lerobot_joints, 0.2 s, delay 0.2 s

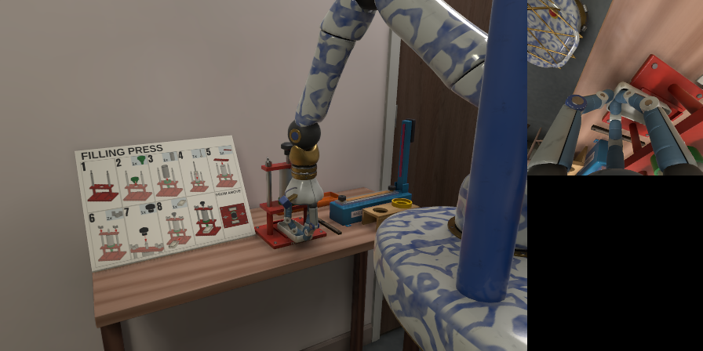R joints -32 40 0 117 -6 22 23, 414 212 755, 4 -2 -100, 97 25 4, 1, tips 0 -10 146, 6 5 146, -6 4 146. Torso joints 495. Base. Camera -376 473 1137, 94 -19 -27, -21 -98 -3
{"j1.pos": -32.5, "j2.pos": 40.1, "j3.pos": -0.3, "j4.pos": 116.8, "j5.pos": -5.6, "j6.pos": 21.5, "j7.pos": 23.2, "grip.pos": 1, "thumb_x.pos": 0.0, "thumb_y.pos": -10.3, "thumb_z.pos": 146.3, "index_x.pos": 5.8, "index_y.pos": 4.5, "index_z.pos": 146.1, "middle_x.pos": -6.3, "middle_y.pos": 4.4, "middle_z.pos": 146.0, "t1.pos": 494.7, "forward.pos": 0.0, "left.pos": 0.0, "turn_left.pos": 0.0}

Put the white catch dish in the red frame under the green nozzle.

{"j1.pos": -41.3, "j2.pos": 38.0, "j3.pos": -8.8, "j4.pos": 126.1, "j5.pos": -6.8, "j6.pos": 1.3, "j7.pos": 27.7, "grip.pos": 5, "thumb_x.pos": 0.0, "thumb_y.pos": -13.6, "thumb_z.pos": 145.6, "index_x.pos": 7.9, "index_y.pos": 6.0, "index_z.pos": 145.8, "middle_x.pos": -8.4, "middle_y.pos": 5.9, "middle_z.pos": 145.8, "t1.pos": 494.7, "forward.pos": 0.2, "left.pos": 0.1, "turn_left.pos": 0.0}
